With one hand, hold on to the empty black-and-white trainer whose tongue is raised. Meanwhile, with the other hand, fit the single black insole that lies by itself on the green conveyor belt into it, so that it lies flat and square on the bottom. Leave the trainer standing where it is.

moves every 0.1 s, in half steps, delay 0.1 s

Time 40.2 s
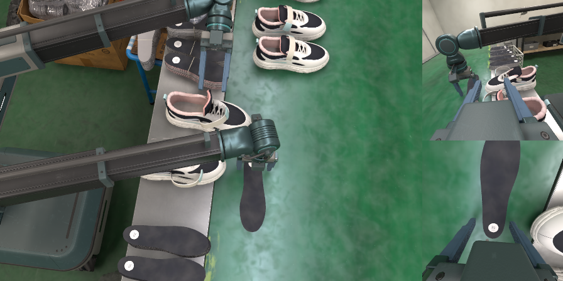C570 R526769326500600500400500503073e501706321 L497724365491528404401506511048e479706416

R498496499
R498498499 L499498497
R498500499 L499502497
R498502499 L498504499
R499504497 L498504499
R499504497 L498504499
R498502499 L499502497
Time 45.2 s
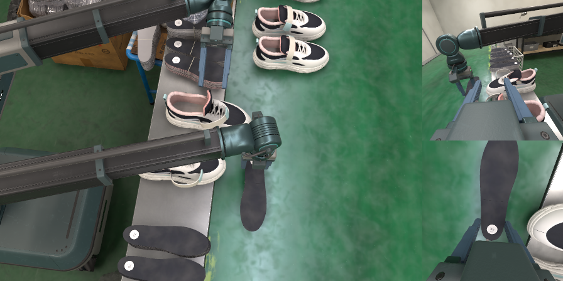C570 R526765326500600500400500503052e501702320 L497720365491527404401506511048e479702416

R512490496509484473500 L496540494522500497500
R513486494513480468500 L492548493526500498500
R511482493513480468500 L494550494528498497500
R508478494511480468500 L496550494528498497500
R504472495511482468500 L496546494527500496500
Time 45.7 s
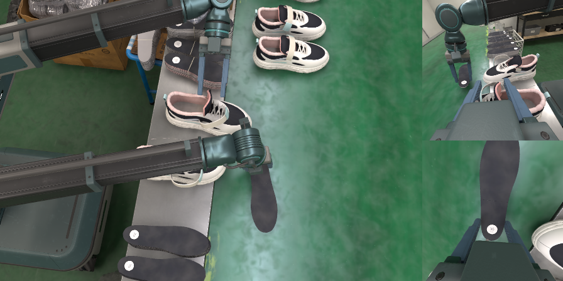C570 R529763325523597511404524489052e492702314 L496731364492546412401506512048e477702412

R499468496513482468500 L496544494527500496500
R496464494514482469500 L496540494526498498494
R490460492514484469500 L495524496515498499500
R484456491514484469500 L496506499507500498500
R473452487518482472500 L498498499
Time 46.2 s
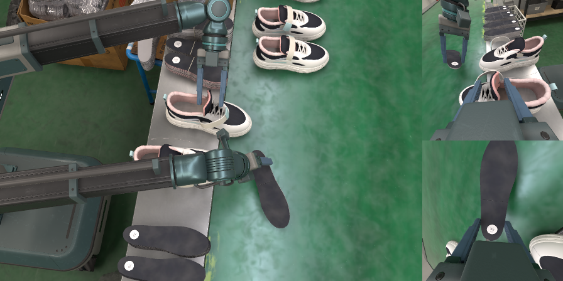C570 R529755323547584527418553479052e476702304 L495741363494562422401506512044e475702404

R463450486521480475500 L498496499500500500494
R456450486525480481500
R455450489528478486500 L498496499500500500494
R459448497531480489500
R461444504532482492500 L500496500500500500494
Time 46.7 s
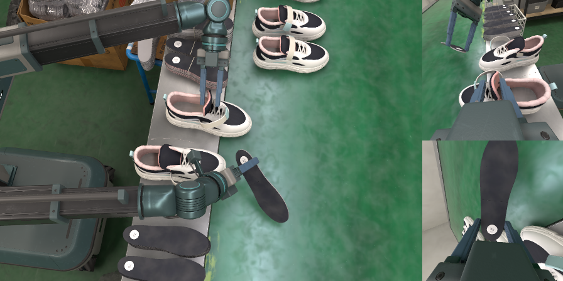C570 R519743320554565554434572480052e461702288 L495741363494562422401506513030e475702404

R461442515534484494500 L498496499
R458440526535484497500 L498496499500500500494
R450440536535484501500
R439442543535484503500 L498496499500500500494
R429444548534482507500
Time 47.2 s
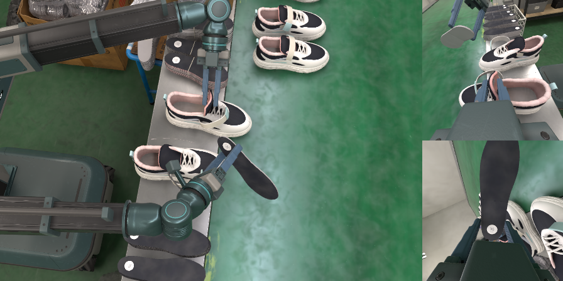C570 R507728327546542578438578495052e454702279 L496741363494562422401506513015e475702404

R420444551531480508500 L498496499501500498495
R412444549531476508500
R407444547529474508500 L498496499500500500495
R406444543527474509500
R401444539527474509500
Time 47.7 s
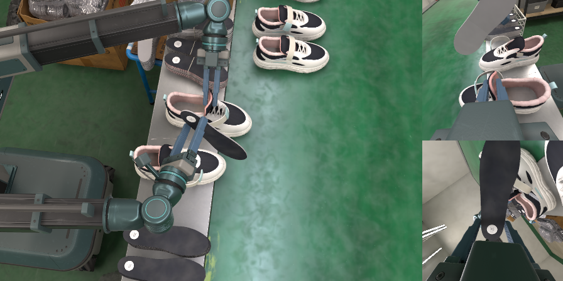C570 R484715340526520594433574503052e444702281 L495741363494562422401506513014e475702404

R397444538527472509500
R401448539523474508500
R412460551517478512500
R429472567511484516500
R469488587504494520500
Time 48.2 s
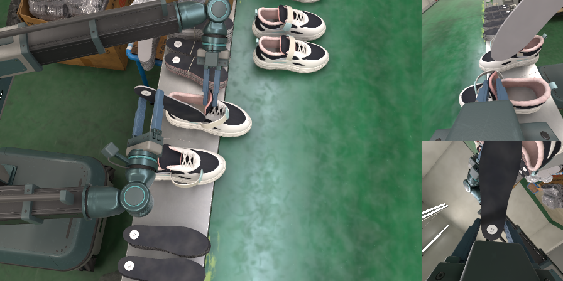C570 R459703353504502600425566502052e433702287 L495741363494562422401506513014e475702404

R505502592499504523500
R515504558497506516500
hold
hold
R499498497
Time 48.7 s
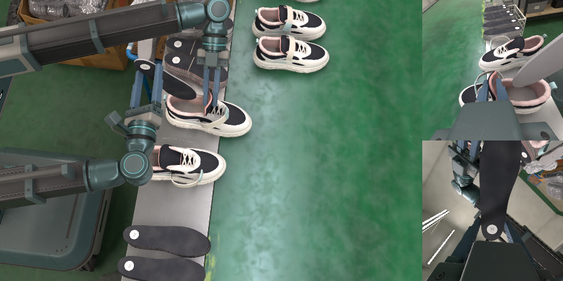C570 R459703368504502600417555503052e432702301 L495741363494562422401506513014e475702404

hold
hold
R496496499
L497496497
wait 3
R498512499493486502500
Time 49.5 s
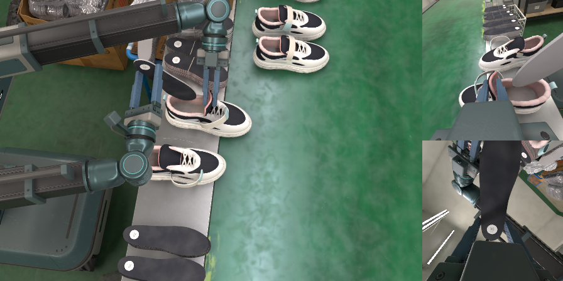C570 R459704368504502600417556503052e431702301 L495741363494562422401506513014e475702404

R500528500485474506500
R504536499481468506500
R504536499480466504500
R509538499481466500500
R511540499481468494500
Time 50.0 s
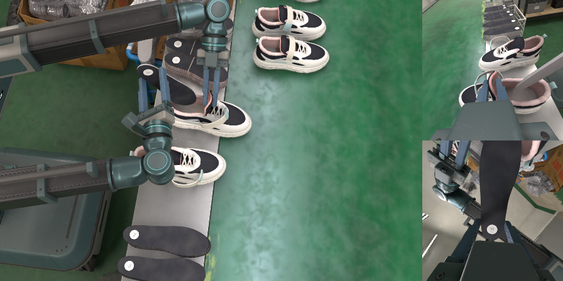C570 R460711368483514598417551478052e446702303 L495741363494562422401506513014e475702404

R511542499481476487500
R508544501483482482500
R502540501486490479500
R497534501489496475500
R496530501492500474500
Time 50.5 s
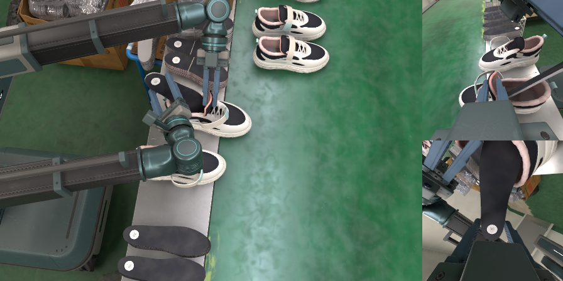C570 R463723368466532588431555453052e459702308 L495741363494562422401506513014e475702404

R498528499492500474500
R503526499492498474500
R506524500493496477500
R513522500492494480500
R515520499492494485500
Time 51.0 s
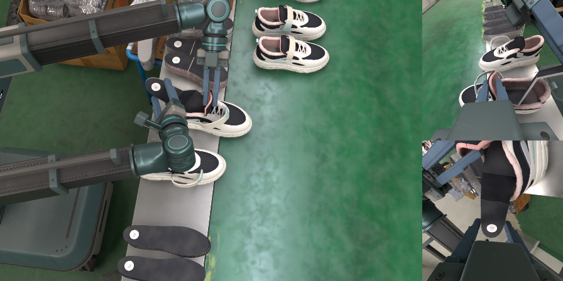C570 R463731368473546585444564448052e455702310 L495741363494562422401507513014e475702404

R511510497495496490500
hold
R503498499
hold
hold
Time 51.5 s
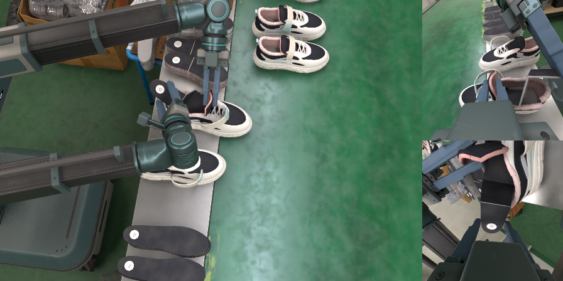C570 R464734368473551582450565443052e457702311 L496741363494562422401507513014e475702404

hold
hold
R497494503500498500500
R494494504501496504500
R492492506500494506500
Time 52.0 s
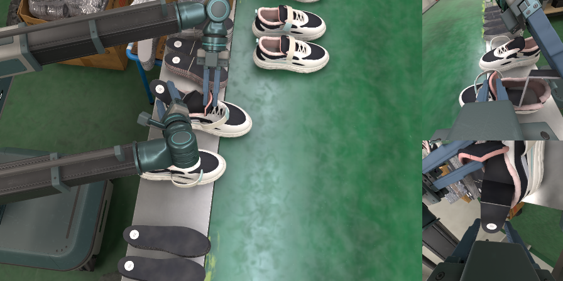C570 R464734368472551582450565443052e457702312 L496741363494562422401507513014e475702404

R490492505499492508500
R490492505499492508500
R490492505499492508500
R491492503500492506500
R491492503498492506500
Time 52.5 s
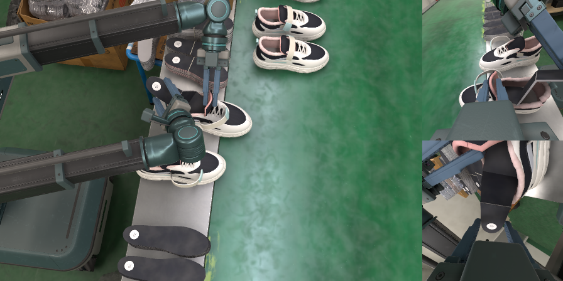C570 R462733370463549579449561439052e460702314 L496741363494562422401507513014e475702404

R490492505497494508500
R490492505497494508500
R491492503500492506500
R491490503500492506500
R490490505500492506500
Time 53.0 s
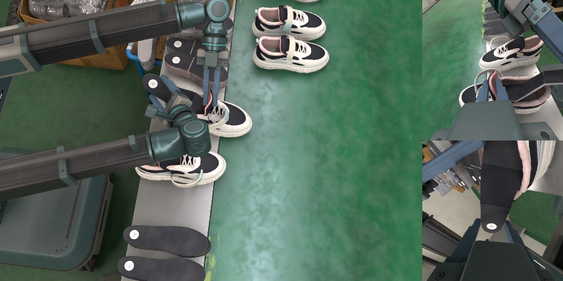C570 R460732371454547576449556435052e464702317 L495741363494562422401507513014e475702404

R491490503498492506500
R494492500498496506500
hold
R498496499
hold
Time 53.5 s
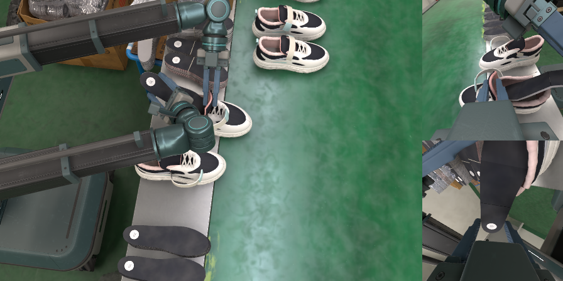C570 R459731372449545574450554432052e466702320 L495741363494562422401507513014e475702404

hold
hold
R499500497498500499500
R501504498497498497500
R503506499495498496500
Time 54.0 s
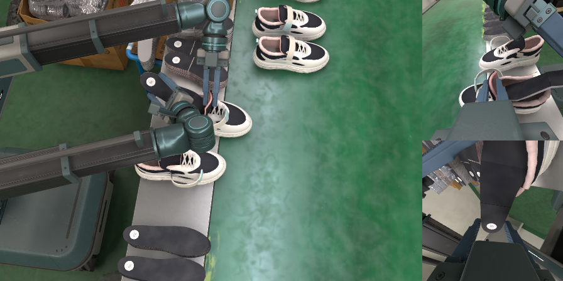C570 R459731372449546573450553432052e466702320 L495741363494562422401507513014e475702404

R504508499494498498500
R504508499492498497500
R504510499493498496500
R506510500493498496500
R506508500495498496500
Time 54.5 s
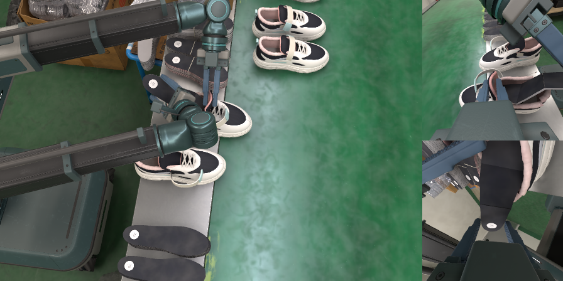C570 R460734372449551570453551428052e468702322 L495741363494562422401507513014e475702404

R504506499495498496500
hold
R500500500
hold
hold
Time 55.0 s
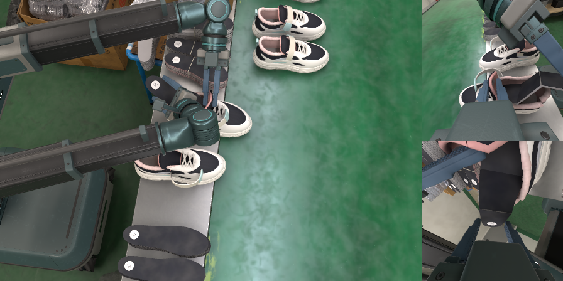C570 R461736372449553568454549426052e469702323 L495741363494562422401507513014e475702404

R498496499501500498516
hold
hold
hold
hold
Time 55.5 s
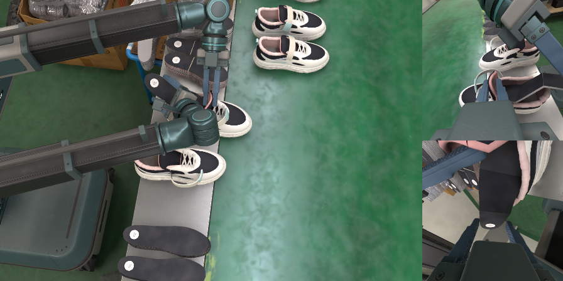C570 R461736372450553568454550427064e468702323 L495741363494562422401507513014e475702404

hold
hold
hold
hold
R500490494505510497500
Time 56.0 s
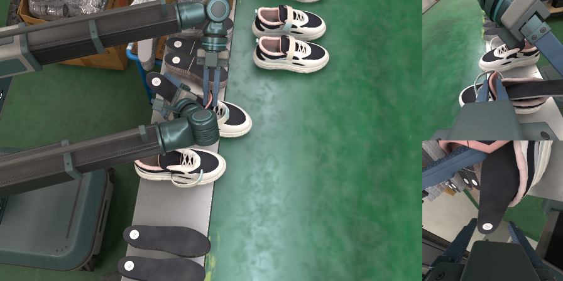C570 R461736372450554568454550426068e468702323 L495741363494562422401507513014e475702404

R501484490512522496500
R502480488513526492500
R502480488514526490500
R504482487513526487500
R506482489513524487497
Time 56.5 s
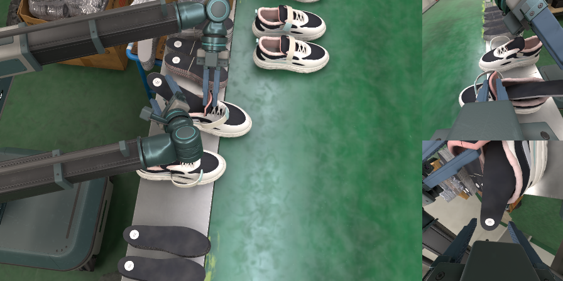C570 R462732370468548581444560442068e459702314 L495741363494562422401506513014e475702404

R509484490510520482500
R514490490508516475492
R518496491505510472500
R520500492501506471500
R521502492499502470492
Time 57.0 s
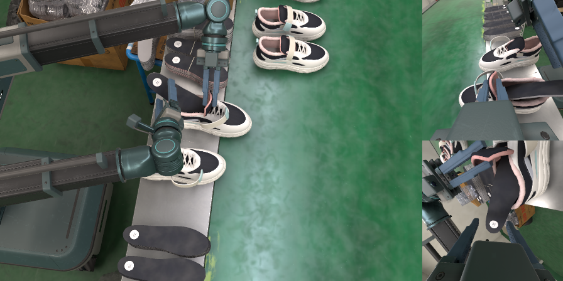C570 R466731367490546588451575455060e448702308 L495741363494562422401506513014e475702404

R521504494498502468500
R521504494498502468492
R518502496497502470500
R516502495495500469492
R514502496495500471500
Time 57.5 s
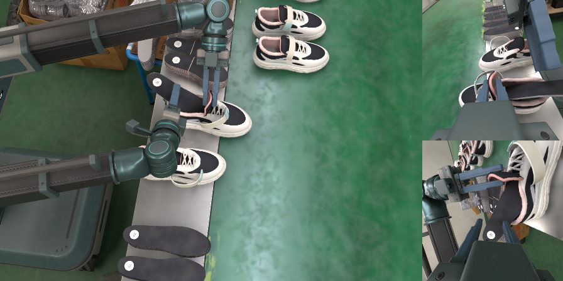C570 R472733366505548587474585454037e445702307 L495741363494562422401506513014e475702404

R514504496493500470492
R513508498490500472500
R511510497488500473492
R511512499485502474500
R511514499483502473492
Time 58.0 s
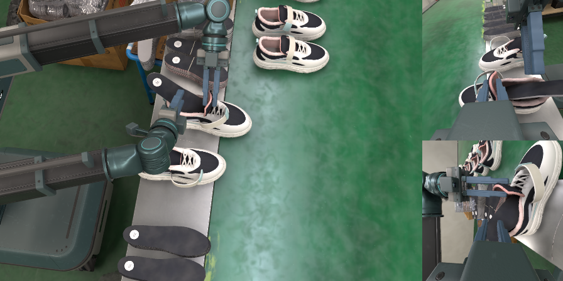C570 R476735366518553583496585447020e441702308 L495741363494562422401506513014e475702404

R510514501483502475500
R508514501482504477495
R506512500482504479500
R504512501482504479497
R503510503483504482500
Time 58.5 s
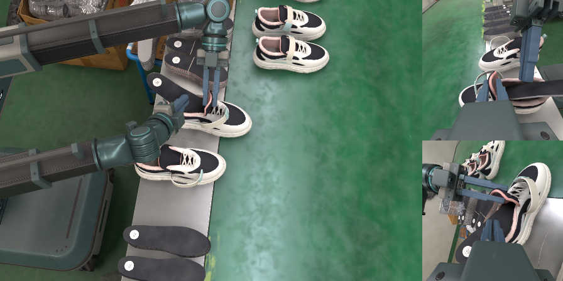C570 R479740366532560573512574434000e435702313 L495741363494562422401506513014e475702404

R502504501489504490500
hold
hold
R498496499
R500500500495502496500
R502506501488504492500
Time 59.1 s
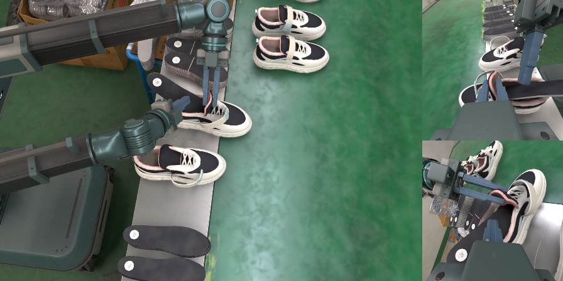C570 R479741366537563568515568429000e432702316 L495741363494562422401506513014e475702404

R502508501486506491500
R502506501486506491500
R501508503486506491500
R502508501485506493500
R502508501487506496500
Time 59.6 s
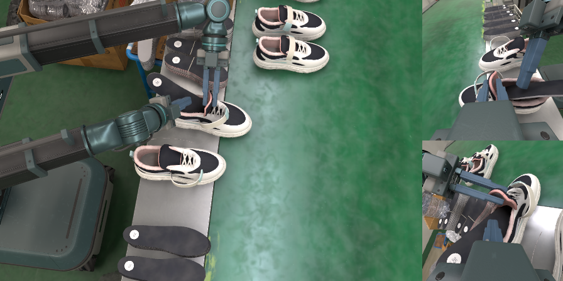C570 R480744367545567559517558420000e428702322 L495741363494562422401506513014e475702404

R502508501489508496500
R502508501488508498500
R502508501489506501500
R502508501489506501500
R500508500489506501500
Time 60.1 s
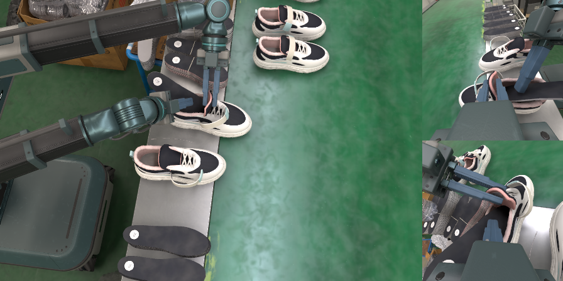C570 R481747368550572548513548413000e427702328 L495741363494562422401506513014e475702404

R499508502489506501500
R501510503489506503500
R501508503489506503500
R502508501489506503500
R499508502487508502500
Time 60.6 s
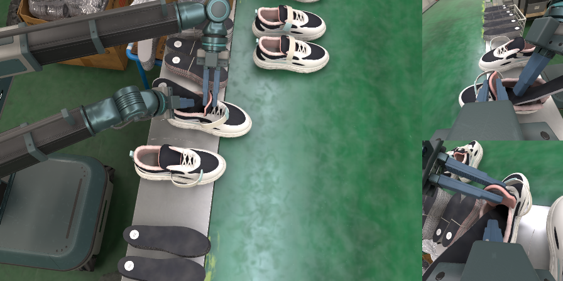C570 R482751368552577537507539408000e427702334 L495741363494562422401506513014e475702404

R499508502487508502500
R499504502491506501500
hold
hold
R498496499
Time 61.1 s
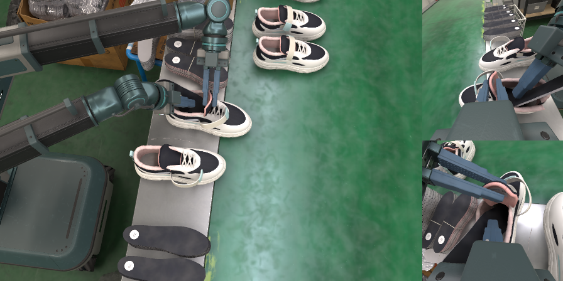C570 R483753368553581527501531405000e428702340 L495741363494562422401506513014e475702404

hold
R500500500496502501500
R501504503491504501500
R503506505489506503500
R499494497503500499500
R496492499507496498500
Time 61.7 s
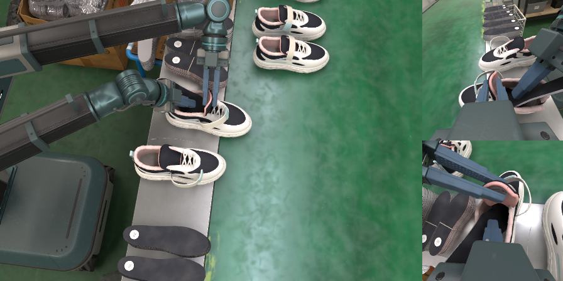C570 R483754368552583521498526403000e428702343 L495741363494562422401506513014e475702404

R497494497
hold
hold
hold
hold
R503500497496502501500
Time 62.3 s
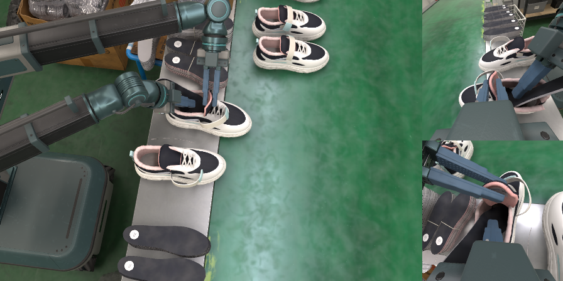C570 R483753368553582524500528404000e428702341 L495741363494562422401506513014e475702404

R508502496493504502500
R509504497491506501500
R508504496491506503500
R506504496491506503500
R504506495492506506500
